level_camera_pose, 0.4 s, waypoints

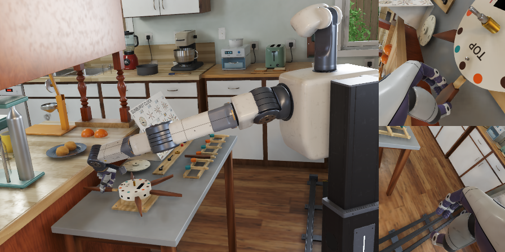R 542 577 1876, 0 100 0, -32 0 95, 33, tips 15 23 125, 23 70 126, 6 71 126, -10 40 66, -21 39 60. L -408 740 1570, -35 93 11, -29 0 -96, 20, tips 14 -29 124, 24 -64 125, 6 -64 125, -10 -43 56, -22 -42 51. Base. Camera 1593, -2 30 95, 100 8 0
R636644719500600500468500595033t500500500i500500500m500500500r500500500l500500500 L398685643465593511471500404020t500500500i500500500m500500500r500500500l500500500 B500500500

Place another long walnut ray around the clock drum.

R635644719500600500468500595033 L399684642467594511468499405005t501483495i499508498m499509497
